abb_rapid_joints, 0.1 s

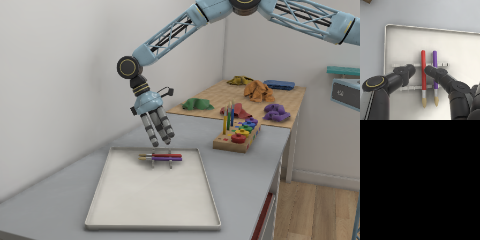R joints 24 66 14 64 -5 81 -95, 752 -181 79, -45 26 -86, 18 96 20, 16, tips 0 -21 176, 30 125 157, 0 19 178, -30 119 162. Torso joints 553. Base. Camera 962 1182 510, -18 -95 -25, -98 18 4
MoveAbsJ [24.4,66.5,14.0,64.3,-5.2,80.5,-95.1], vmax, fine, tool0;
g_MoveTo 16.2;
Set_thumb [0.0,-20.8,175.5];
Set_index [30.3,124.6,157.2];
Set_middle [0.0,18.7,178.4];
Set_ring [-30.3,118.8,162.1];
Set_torso [553.0];
Set_base [0.0,0.0,0.0];

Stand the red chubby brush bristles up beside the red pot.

MoveAbsJ [21.2,72.9,14.0,52.7,-6.9,90.5,-97.0], vmax, fine, tool0;
g_MoveTo 16.6;
Set_thumb [0.0,-21.4,175.5];
Set_index [30.3,124.6,157.3];
Set_middle [0.0,19.2,177.9];
Set_ring [-30.3,124.4,156.5];
